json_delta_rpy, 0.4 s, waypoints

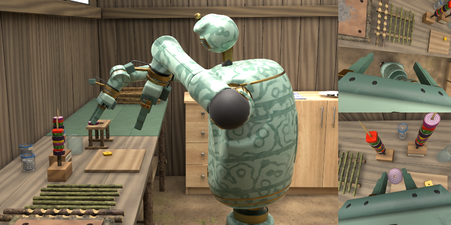R 619 -189 211, 52 19 -83, 34 -94 0, 40. L 350 285 327, 37 -23 -90, -8 -97 21, 110. Base. Camera 180 1533 586, 7 -98 -19, -100 -7 -1

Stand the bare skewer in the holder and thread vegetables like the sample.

{"right": {"position": {"x": 102.5, "y": 94.2, "z": 67.5}, "rotation": {"roll": 0.1, "pitch": -0.3, "yaw": 3.0}, "grip": 0.33}, "left": {"position": {"x": -0.1, "y": 0.3, "z": -0.1}, "rotation": {"roll": -0.1, "pitch": 0.0, "yaw": 0.0}}}
